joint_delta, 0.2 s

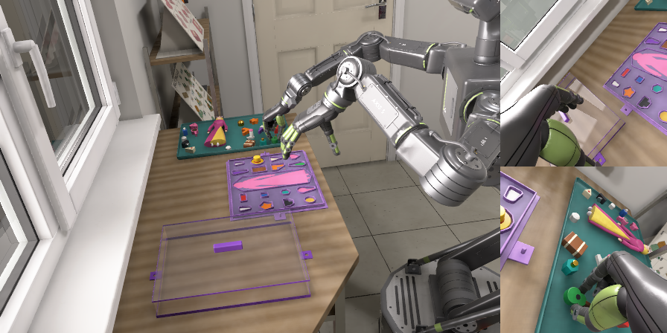R joints 95 37 -112 75 70 -46 51, 649 -230 20, 0 0 -100, 100 1 0, 7, tips 15 31 125, 15 61 126, 7 44 74, -10 40 66, -21 39 60. L joints 99 67 -69 116 79 -91 47, 454 289 241, 0 0 -100, -100 0 0, 96, tips 15 12 123, 21 -106 124, 4 -106 125, -13 -107 122, -28 -104 102. Torso joints 302. Base. Camera 343 1257 762, 23 -84 -49, -97 -21 -11

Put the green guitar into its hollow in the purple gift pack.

R500500500500500500500493t500506498i502493497m500500499r500500498l500500499
